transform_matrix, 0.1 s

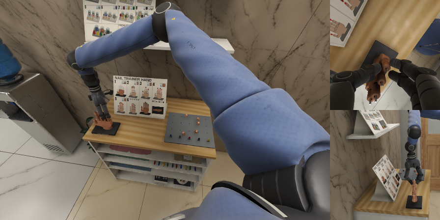R 821 48 153, -10 0 -100, -99 9 9, 16, tips 0 -20 177, 15 19 178, -15 18 178. Head -26 43. Camera 133 -39 745, 65 -31 -69, -43 -90 0
matrix: -0.092 -0.991 -0.096 0.821 -0.996 0.093 -0.005 0.048 0.014 0.095 -0.995 0.153; gripper: 0.016; thumb: 0.000 -0.020 0.177; index: 0.015 0.019 0.178; middle: -0.015 0.018 0.178
head: -0.450 0.756

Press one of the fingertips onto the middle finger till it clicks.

matrix: -0.092 -0.991 -0.095 0.821 -0.996 0.093 -0.005 0.048 0.014 0.095 -0.995 0.153; gripper: 0.017; thumb: 0.000 -0.021 0.177; middle: -0.015 0.019 0.178
head: -0.448 0.756
